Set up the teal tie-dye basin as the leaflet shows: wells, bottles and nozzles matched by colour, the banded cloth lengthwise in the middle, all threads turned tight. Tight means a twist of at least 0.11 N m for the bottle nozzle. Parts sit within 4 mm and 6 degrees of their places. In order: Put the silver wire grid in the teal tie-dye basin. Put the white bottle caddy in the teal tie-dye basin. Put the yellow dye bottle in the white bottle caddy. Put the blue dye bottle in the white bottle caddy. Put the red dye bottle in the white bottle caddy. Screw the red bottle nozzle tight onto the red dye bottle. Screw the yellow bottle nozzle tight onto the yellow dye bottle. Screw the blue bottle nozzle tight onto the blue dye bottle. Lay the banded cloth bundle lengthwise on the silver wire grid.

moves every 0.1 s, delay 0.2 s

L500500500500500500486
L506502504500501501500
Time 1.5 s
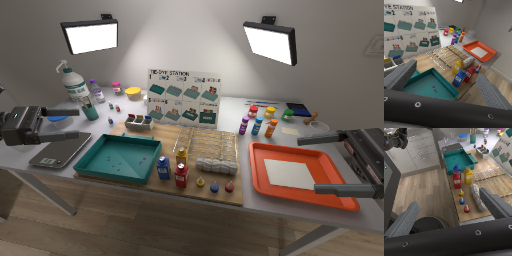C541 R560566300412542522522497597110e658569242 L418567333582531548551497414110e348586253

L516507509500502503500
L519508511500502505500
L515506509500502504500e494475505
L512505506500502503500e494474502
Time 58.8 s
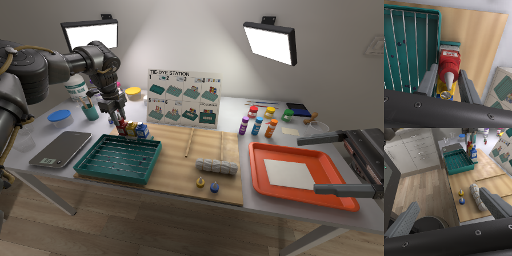C541 R560566300412542522522497597110e658569242 L415609386499600500518500598038e407530326

L500500500501445500500e499500500
L500500500501445500500e499501500
L500500500500444500500e501501500
L500500500500444500500e501500500
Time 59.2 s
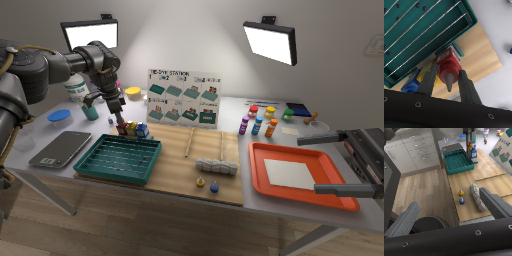C541 R560566300412542522522497597110e658569243 L415609386499600500440500580038e407530326

L500500500501444500500e499500500
L500500499501448500500e497500499
L500500499500468499500
L500499500500488499500
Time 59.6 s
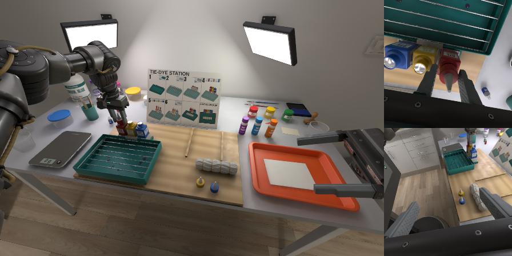C541 R560566300412542522522497597110e658569243 L415609387499600500400499508038e407530326

L500500500500498500500
L500500500500500500489
L500500500
hold
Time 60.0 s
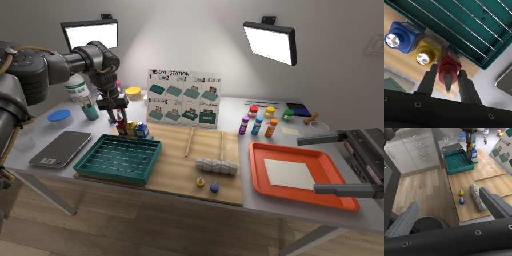C541 R560566300412542522522497597110e658569242 L415609386500600500402500479038e407530326

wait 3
L500500500500500500496
hold
hold
L500500500500524500500
L500500500500547500500
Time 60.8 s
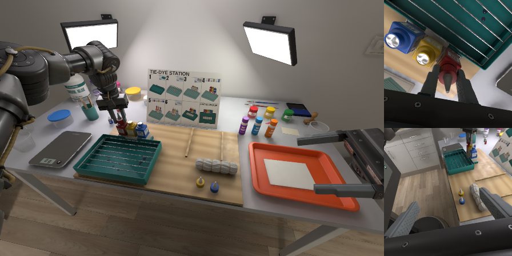C541 R560566300412542522522497597110e658569243 L415609386500600500402500479030e407530326

L500500500500554500500e503487497
L500500500500555500500
L500500500500556500500e501495499
L501500500500555500500e500501501
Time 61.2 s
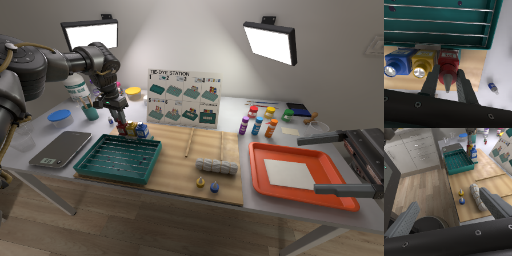C541 R560566300412542522522497597110e658569243 L415609386500600500410500543030e408527326

L501500500500556500500e500501501
L501500500500555500500e499501500
L500500500499556500500e499501499
L500500500499556500500
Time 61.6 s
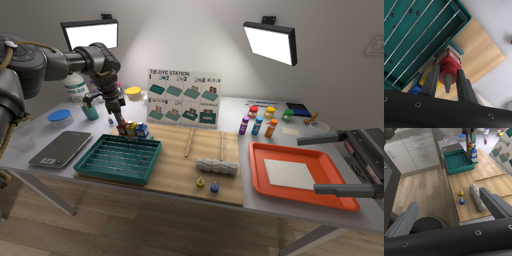C541 R560566300412542522522497597110e658569243 L415609386499600500472500596030e408526325

L500500500499555500500e500501500
L501500499500556499500
L500500500500556499500e497502500
L500500500499556500500
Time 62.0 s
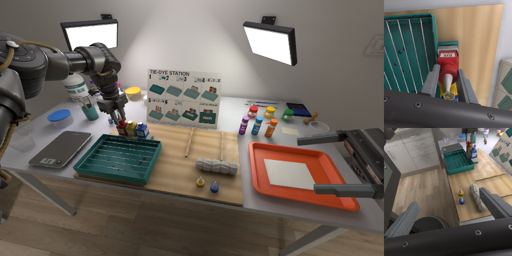C541 R560566300412542522522497597110e658569243 L415610387499600500552501586030e408526325

L500500500499555500500e501502501
L501500500500556500500e498502500
L500500500500556500500e498501500
L500500499499555499500e499501500
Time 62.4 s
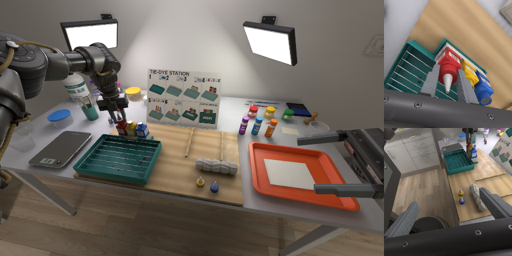C541 R560566300412542522522497597110e658569243 L415610386499600500598501518030e408526325

L500500500499555499500
L500500500500551500510e499500500
L500500500500533500508
L500500500500512500500
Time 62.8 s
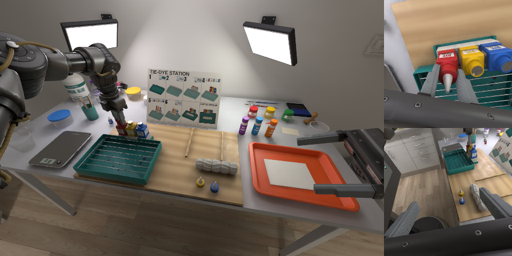C541 R560566300412542522522497597110e658569242 L415610386500600499580500440030e408526325

hold
L500500499500496500500
L500500499500476500500
L500500500500456500500
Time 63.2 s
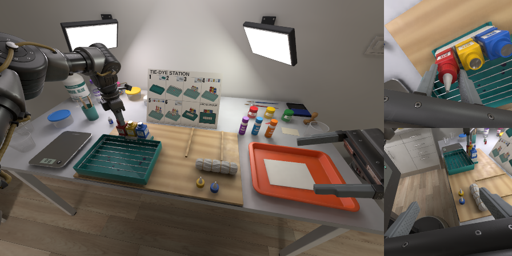C541 R560566300412542522522497597110e658569242 L415610387500600500567500425038e408526325

L499500500501447500500
L499500500501444500500e497507501
L500500500500444500500e501502500
L501500500500445500500
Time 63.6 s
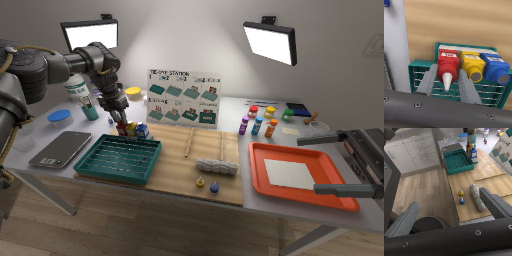C541 R560566300412542522522497597110e658569242 L415610386500600500598500482038e407529326

L501499500500445500500e500501500
L499500500500445500500e500498499
L499500500501444500500e500497500
L500500499501444500500
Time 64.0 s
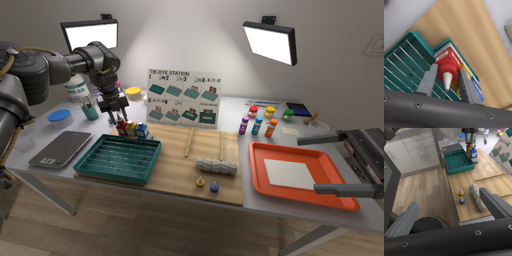C541 R560566300412542522522497597110e658569242 L415610386500600500580500561038e407531326

L500500499500445500500e499502500
L500500500500445500500e502498500
L500500500500444500500e502498500
L501499500501445500500e500500500
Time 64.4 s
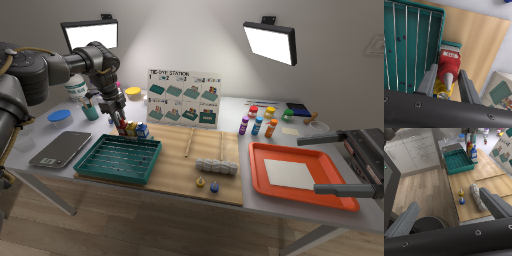C541 R560566300412542522522497597110e658569243 L415610386500600500508500600038e406531326

L500500500501445500500e499500500
L499500500500445500500e501499500
L500500500500444500500e501500500
L501500500500445500500e501501500
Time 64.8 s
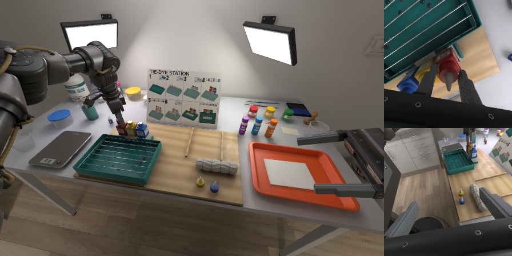C541 R560566300412542522522497597110e658569243 L415610386500600500431500572038e406530326

L500500500500444500500e500500499
L499500500501449500500
L500500500501467500500e498499499
hold
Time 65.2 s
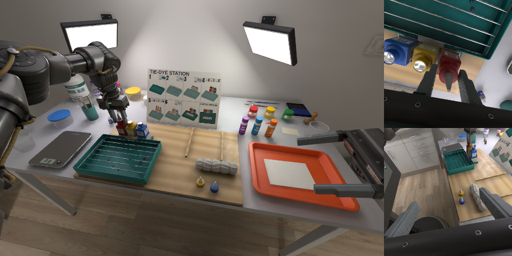C541 R560566300412542522522497597110e658569243 L415610387499600500400499498038e407530326

hold
L500499499500500500488
hold
hold
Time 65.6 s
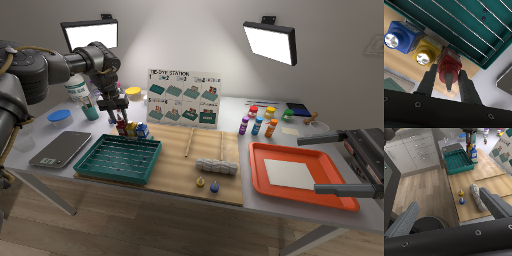C541 R560566300412542522522497597110e658569243 L415610387499600500402499479038e407530326

hold
hold
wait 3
L500500500499523500500
L500500500499547500500
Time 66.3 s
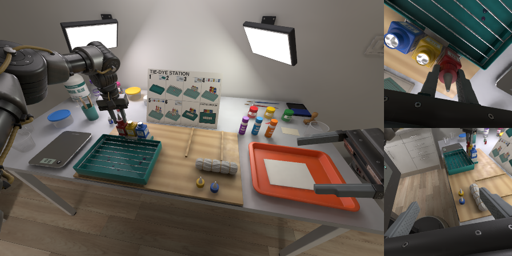C541 R560566300412542522522497597110e658569243 L415610386499600500402499479030e406530326

L500501500500556500500
L500501500500555500500
L500501500499555500500e502497499
L500501500499556500500
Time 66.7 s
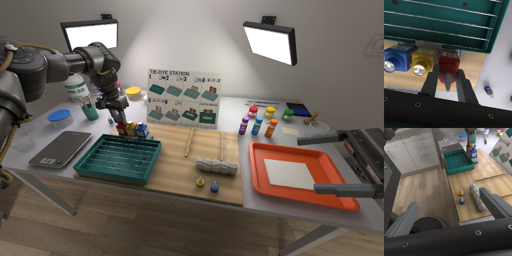C541 R560566300412542522522497597110e658569243 L415610386500600500403500524030e407528325

L500501500499555500500e500499499
L500501500500556500500e499502501
L500501500500556500500e499503501
L500501500500556500500e500501501
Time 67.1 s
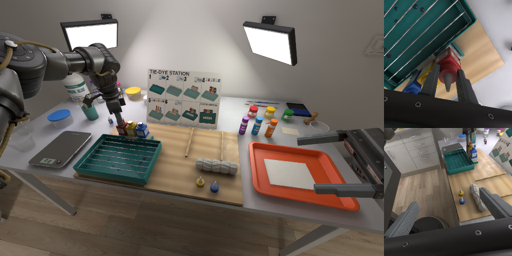C541 R560566300412542522522497597110e658569243 L415610386500600500461500592030e408526325

L500501500500555500500e499500500
L500501500500555500500e501499501
L500501500500556500500e500501501
L500501500500556500500e500501501
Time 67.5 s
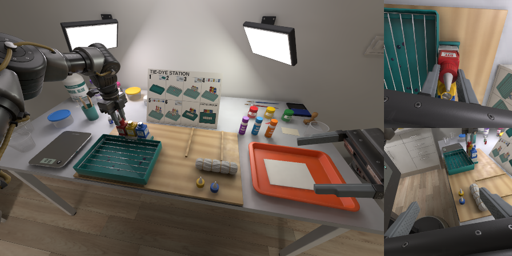C541 R560566300412542522522497597110e658569243 L415610386500600500543500590030e407526325

L500501500500555500500e500501501
L500501500500556500500e500501501
L500501500500557500500e499500500
L500501500500556500500e499500500
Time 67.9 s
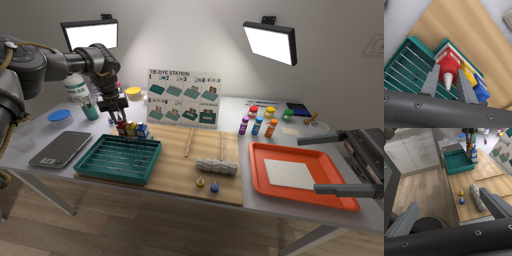C541 R560566300412542522522497597110e658569243 L415610386500600500596500529030e407526325

L500501500500555500500e500503502
L500501500499554500500
L500501500500552500500e500498500
L500500500500550500500e499501500
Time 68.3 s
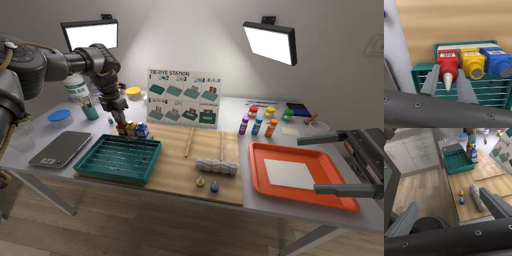C541 R560566300412542522522497597110e658569243 L415610386500600500590500457030e407527325

L500501500500548500500
L500501500499544500500e501500500
L501500499499527500500
L501500500500511500500
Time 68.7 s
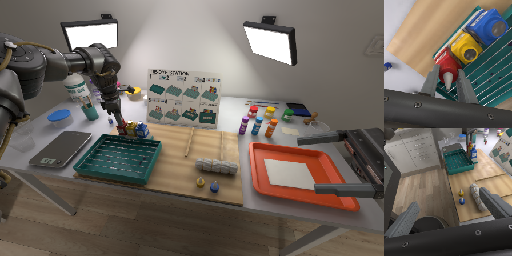C541 R560566300412542522522497597110e658569243 L415610386499600500527500404030e408526325

hold
hold
L500500499499500499510
L501500499499500499508
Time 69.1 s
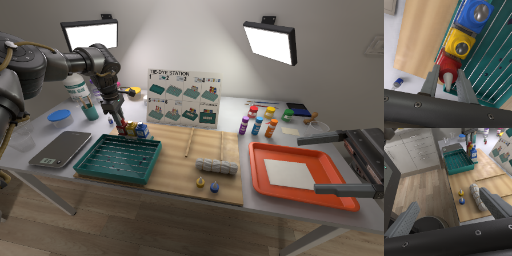C541 R560566300412542522522497597110e658569243 L415610387499600500504500400030e408526325

L501500499500501500500
hold
hold
hold
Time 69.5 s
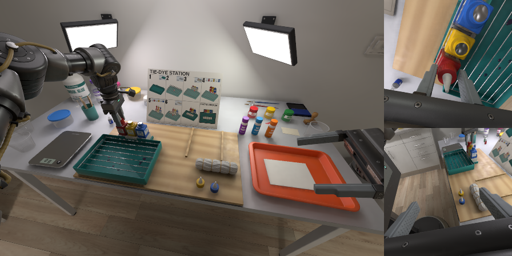C541 R560566300412542522522497597110e658569243 L415610386500600500503500400038e408526325

L500491500
L500482500
L502478498501498500500
L505479496501497500500
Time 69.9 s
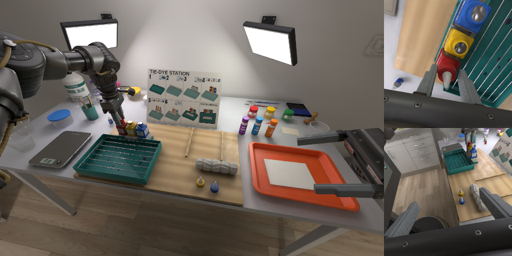C541 R560566300412542522522497597110e658569242 L415609386500600500503500400038e408525325

L509483495503494500500
L513488492505491500506
L517492489507486500500
L522495487510482499500
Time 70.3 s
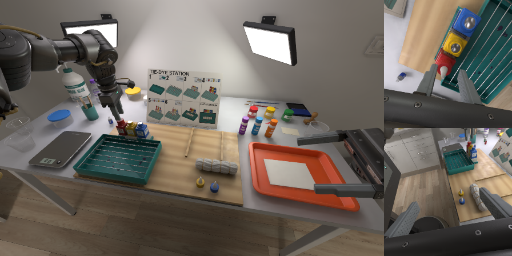C541 R560566300412542522522497597110e658569243 L418600385499600504510504401038e407520322

L529500484514478497500
L535503481517474494500
L538506479518473490500
L539509478517472487500
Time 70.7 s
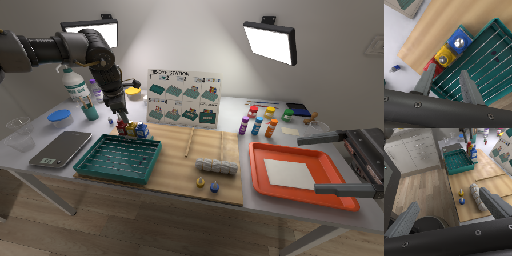C541 R560566300412542522522497597110e658569243 L429599379498598521538520410044e396518317

L539511477514472484500
L541511476510472481500
L542512474504472480500
L543513472498472480500e523502513
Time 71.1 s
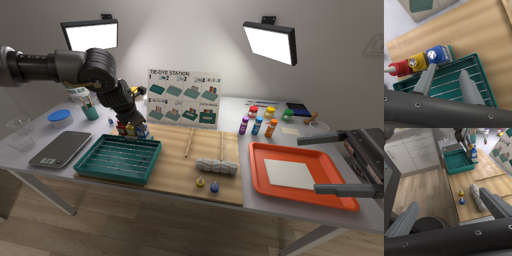C541 R560566300412542522522497597110e658569243 L446602369503590544576526440044e391522316

L543513471495472480500e528502514
L543513471494472480500e531504514
L542514471490472482500e534504514
L541514470486472484500
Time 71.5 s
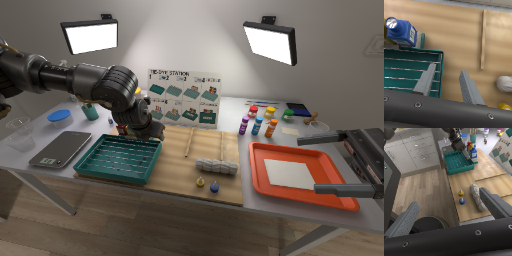C541 R560566300412542522522497597110e658569243 L465608357510589545598500478044e400524321

L539513470483471489500
L537513470480472493500
L536513470479472497500
L536512470480471500500e549499504
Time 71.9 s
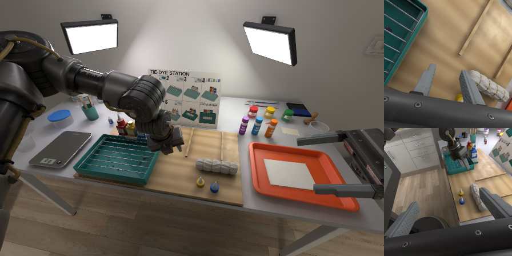C541 R560566300412542522522497597110e658569243 L483614345512594531595480523044e416526327

L536512471483471503500e554496500
L536512471486472504500e553503499
L531510475490480504500e542508499
L523507482495490502500
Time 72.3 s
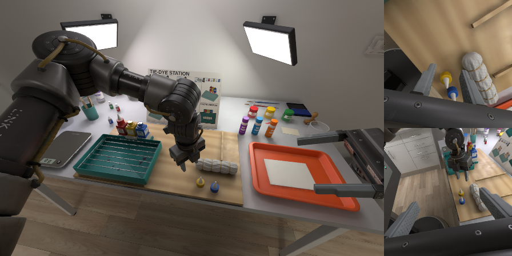C541 R560566300412542522522497597110e658569243 L499619332503600507576493565044e438526330

L512504491
L503501497500499500500
hold
hold
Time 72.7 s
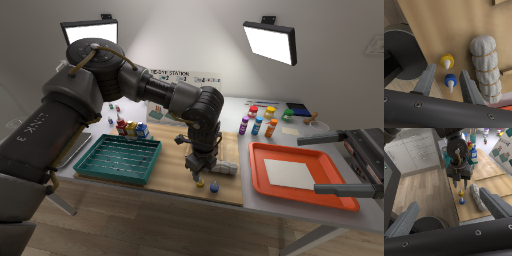C541 R560566300412542522522497597110e658569243 L507622326500600500566500575044e451529329

L500511500500501499500
L500522500
L500527500
L500525500
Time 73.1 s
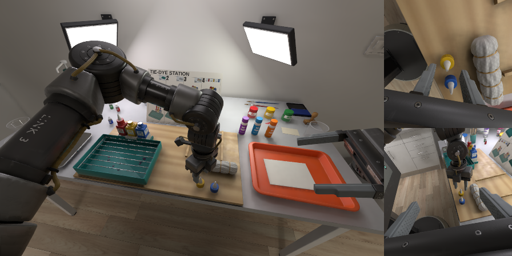C541 R560566300412542522522497597110e658569243 L507625326500600500566500575044e451531330

L500519499
L500512499
L500507500
L500504500
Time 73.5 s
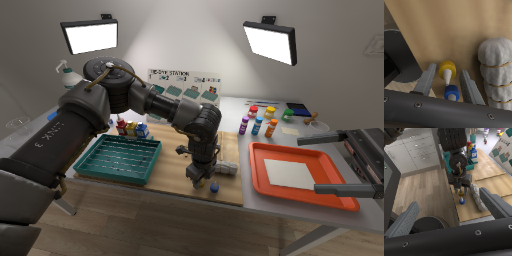C541 R560566300412542522522497597110e658569243 L507634325500600500566500575044e452539331

L500502500
hold
hold
L500500500500500500471
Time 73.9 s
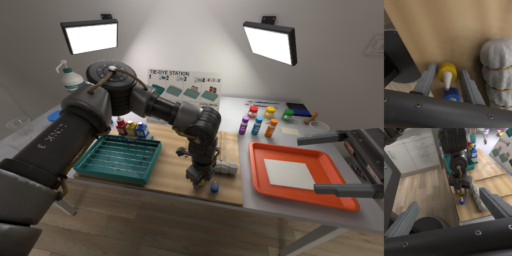C541 R560566300412542522522497597110e658569243 L507636325500600500566500575044e453540332

hold
hold
hold
hold
hold
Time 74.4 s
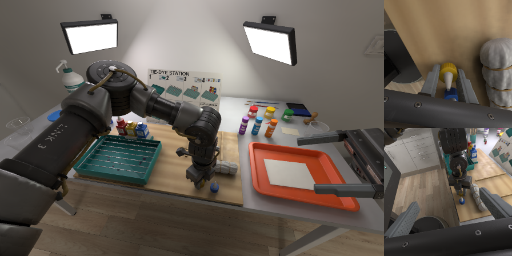C541 R560566300412542522522497597110e658569243 L507636325500600500566500575030e453540332

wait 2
L499493500
L499487501
L496483503500498499500
L491481507502494498500
L483479516505485495500
